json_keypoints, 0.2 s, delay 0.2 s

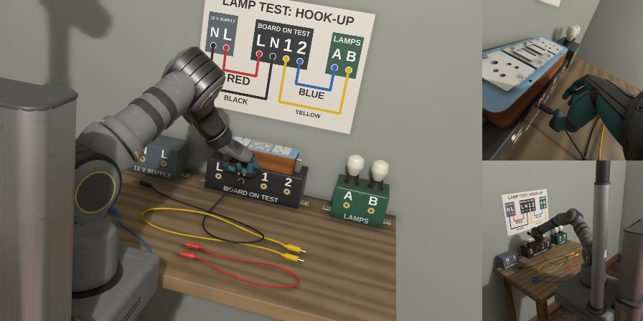R 626 -118 75, 41 3 -91, -1 -100 -3, 14, tips 14 21 90, 14 58 91, 5 36 62. Base. Camera -638 -376 596, 92 19 -35, 25 -96 13
{"arm": {"points": [577.1, -121.1, 184.2, 626.4, -101.2, 75.3, 626.0, -134.9, 74.2], "thumb": [14.0, 20.7, 90.4], "index": [14.2, 57.7, 91.4], "middle": [5.4, 36.3, 61.9]}, "base": [0.0, 0.0, 0.000]}

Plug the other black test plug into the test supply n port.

{"arm": {"points": [563.6, -95.0, 211.4, 609.2, -65.0, 103.1, 615.9, -98.3, 102.1], "thumb": [13.9, 20.0, 90.4], "index": [14.1, 57.7, 91.0], "middle": [5.4, 36.4, 61.9]}, "base": [-0.1, 0.0, 0.000]}
